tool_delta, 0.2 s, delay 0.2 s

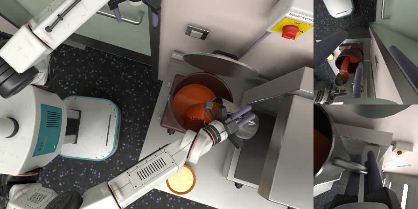R 316 800 56, 84 31 44, -22 -56 80, 19. L -55 724 376, 0 100 0, 11 0 99, 116. Camera 1248, 1 99 10, 100 -1 0

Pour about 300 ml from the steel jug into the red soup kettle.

R504504494500496495481 L501500500500500500500
